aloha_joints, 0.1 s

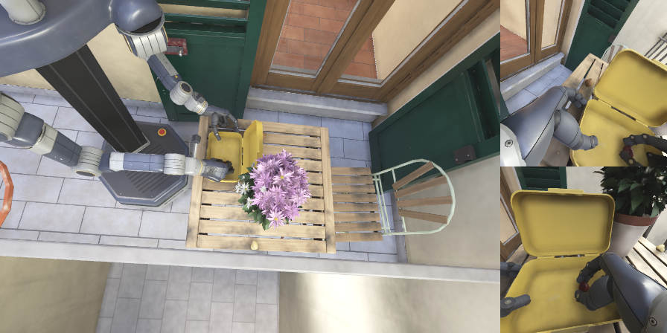R joints -42 22 -3 75 15 -46 27, 425 233 724, -16 54 -82, 91 40 8, 16, tips 14 28 124, 23 55 124, 7 64 125, -10 43 56, -22 41 51. L joints -13 -49 14 122 -46 -31 145, 337 320 741, 82 -21 -53, -16 -98 15, 68, tips 15 -5 125, 24 -88 125, 6 -88 125, -10 -40 65, -22 -39 59. Torso joints 483. Camera 661 -7 1710, -15 30 -94, 66 74 13
[-0.232, -0.851, 0.244, 2.121, -0.794, -0.543, 2.529, 0.71, 0.015, -0.005, 0.125, 0.024, -0.088, 0.125, 0.006, -0.088, 0.125, -0.010, -0.040, 0.065, -0.022, -0.039, 0.059, -0.739, 0.393, -0.050, 1.308, 0.268, -0.808, 0.473, 0.17, 0.014, 0.028, 0.124, 0.023, 0.055, 0.124, 0.007, 0.064, 0.125, -0.010, 0.043, 0.056, -0.022, 0.041, 0.051, 0.483]

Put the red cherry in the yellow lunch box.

[-0.194, -0.836, 0.198, 2.161, -0.816, -0.609, 2.521, 0.63, 0.015, -0.012, 0.125, 0.024, -0.084, 0.125, 0.006, -0.084, 0.125, -0.010, -0.040, 0.064, -0.022, -0.040, 0.058, -0.734, 0.400, -0.048, 1.344, 0.273, -0.850, 0.479, 0.43, 0.014, 0.013, 0.124, 0.023, 0.075, 0.125, 0.007, 0.079, 0.125, -0.010, 0.042, 0.060, -0.021, 0.038, 0.054, 0.483]
